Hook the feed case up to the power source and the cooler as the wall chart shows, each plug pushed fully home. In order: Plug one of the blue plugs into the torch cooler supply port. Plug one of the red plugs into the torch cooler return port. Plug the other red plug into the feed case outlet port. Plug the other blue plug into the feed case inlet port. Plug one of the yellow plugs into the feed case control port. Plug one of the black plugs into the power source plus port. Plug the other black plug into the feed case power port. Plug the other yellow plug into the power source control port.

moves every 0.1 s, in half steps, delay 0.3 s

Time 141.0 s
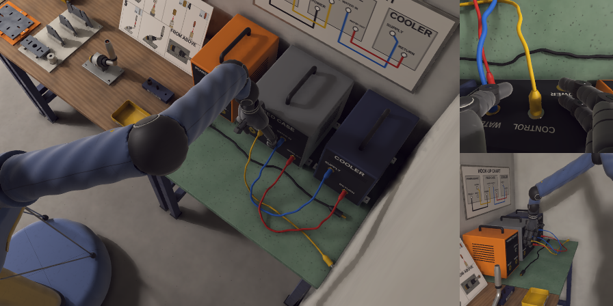C564 R521831434520598502428513568080t500447677i515548677m485552678e461690348

R430476462499468504500
R424482473497452505500
R425490497496444506500
R429496521496442506500e491486511
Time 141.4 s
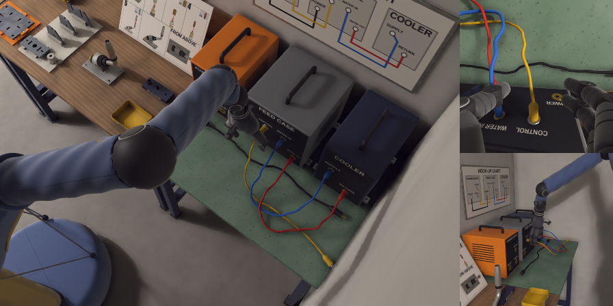C564 R512825426520598503424513564085t500445676i515553678m485553678e456684337

R437500538496442506500e496490527
R442502542496442506500e502496533
R444504542496440508500e504498537
R444502542496440508500e503498541
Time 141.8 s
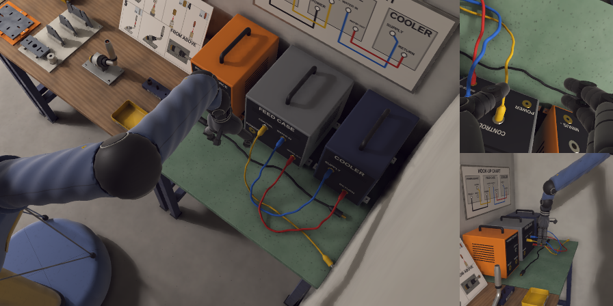C564 R496823425515599508405512528086t500445676i515553678m485553678e451677332

R445502544497442505500e502496546
R444502542497442505500
R442502542497442505500
R443504544497442505500
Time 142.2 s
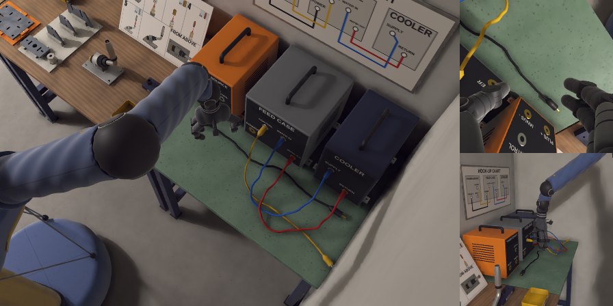C564 R484825435506599509402508483086t500445676i515553678m485553678e450675341

R444510546497442505500
R449522549497444505500e497504581
R470544544497460505500
R491562537499480503500
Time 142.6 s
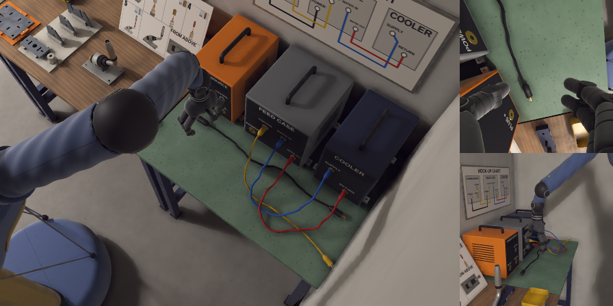C564 R471826445499600507419503442086t500445676i515553678m485553678e449672353

R506560523503492501500
R508542512
R506518504502502499500
R498502501
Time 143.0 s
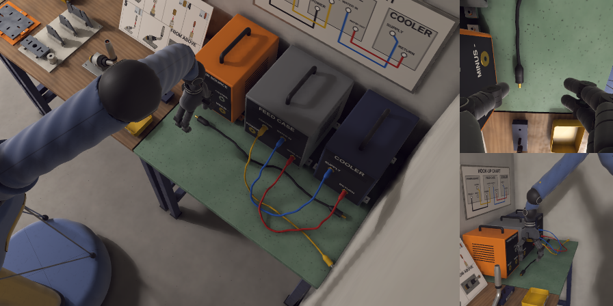C564 R465836455495600503440499420086t500445676i515553678m485553678e450675370

hold
hold
R496522501
R494546506500498500500
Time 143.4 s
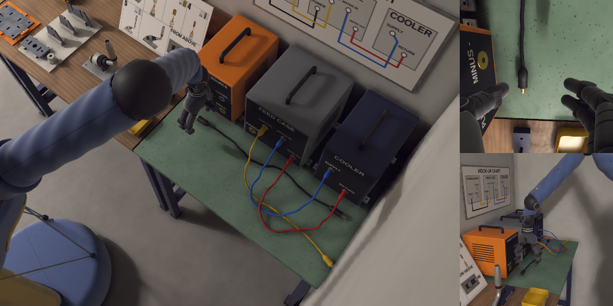C564 R466842457494600504441499419086t500445676i515553678m485553678e452680373

R495554504
R496546501502498499500
R494536496e514528516
R490526489
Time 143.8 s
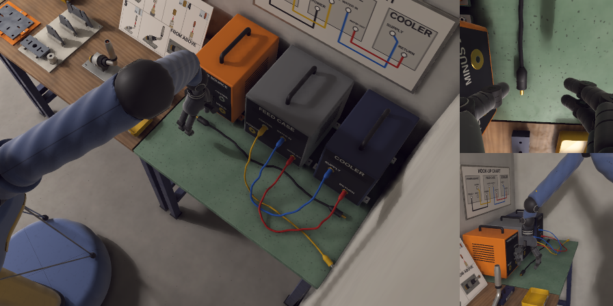C564 R465847458494600503441499419086t500445676i515553678m485553678e454683376

R484512482
R482502477
R480496473
R481494475
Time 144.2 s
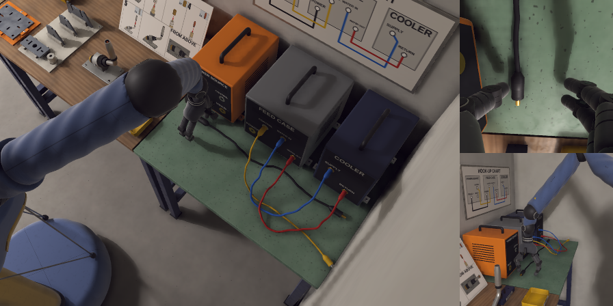C564 R465857457494600504442500418086t500445676i515553678m485553678e456688380

R487486485
R494478496
R497482499
hold
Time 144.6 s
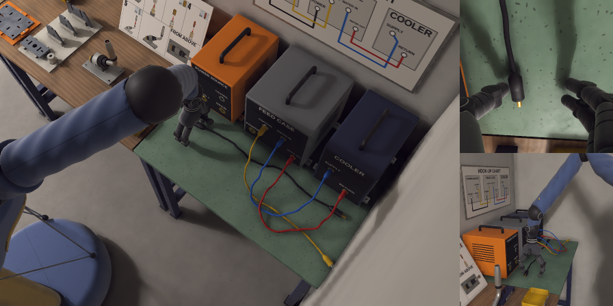C564 R461857452495600504442500419086t500445676i515553678m485553678e457687375

hold
hold
R504492505501496502500t500509498i500491497m500491497
R509490508501492504500t500513493i500488492m500488492
R511490509503492503500t500513491i500488490m500488490
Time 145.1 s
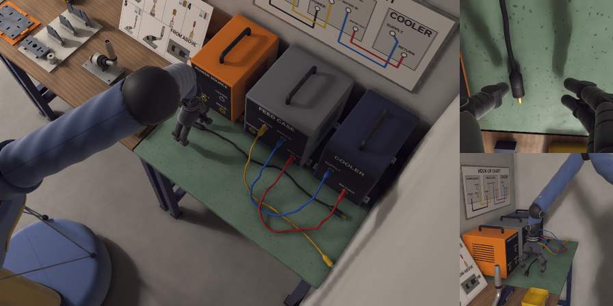C564 R461855451494600504442500419086t500445676i515553678m485553678e456686374

R511492509503492503500t500511487i500486485m500487485
R511490509501490504500t500511488i500488489m500488489
R511490509501490504500i500489493m500489493
R512492511503492503500t500505496i500498498m500498498
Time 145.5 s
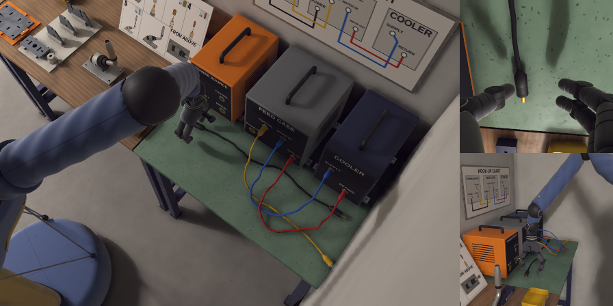C564 R462853453492600505446500416062t500457670i515542671m485541671e456686373

R509498509503492503500t500503499i500496499m500496499
R508506506503494501500t500503500i500498500m500498500
R503516501t500495505
R500520500500498500500t500503498i500494498m500494498
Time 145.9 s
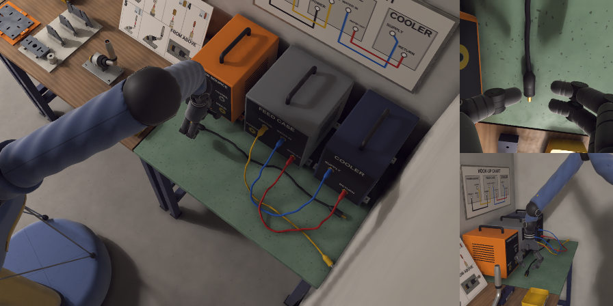C564 R465852455489599506452500412039t500468658i515529660m485529660e456686374

R499520498t500503498i500499499m500499499
R497522499t500508496i500497499m500497499
R497526499t500501500i500502501m500502501
R499526498i500502501
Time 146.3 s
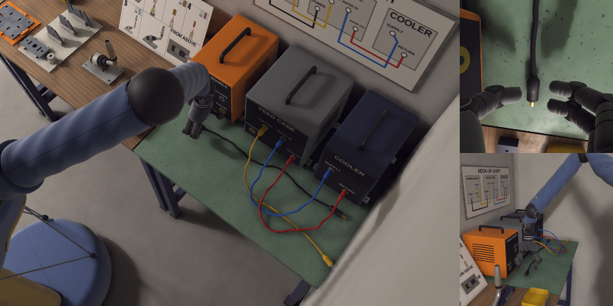C564 R467856456488599506455500411037t500467661i515527660m485527660e458689376

R497522499
R497512497t500499501
hold
R497500499i500502502
